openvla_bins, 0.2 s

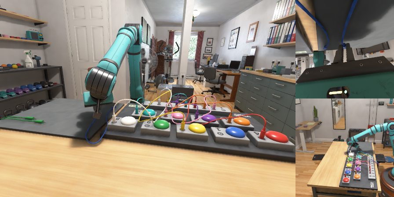R -236 42 664, -35 43 83, -90 10 -43, 10. Base. Camera 289, 3 -96 -29

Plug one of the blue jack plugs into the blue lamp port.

147 95 119 117 112 116 0 128 128 128
